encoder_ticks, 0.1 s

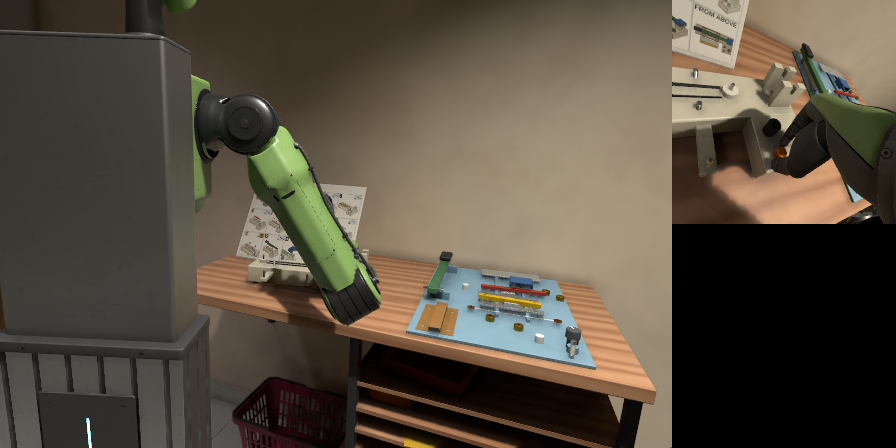R joints -8 33 137 -109 63, 370 -325 893, 0 0 -100, 61 -79 0, 10, tips 15 29 125, 15 65 126, 7 44 72, -10 40 64. Torso joints 707. Base. Camera -658 -333 1235, 98 2 -20, 3 -100 4
1956,2419,3607,813,2761,10,15,29,125,15,65,126,7,44,72,-10,40,64,707,0,0,2048

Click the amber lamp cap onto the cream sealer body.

1968,2419,3617,789,2760,10,15,29,125,15,64,126,7,44,74,-10,40,66,707,0,0,2048
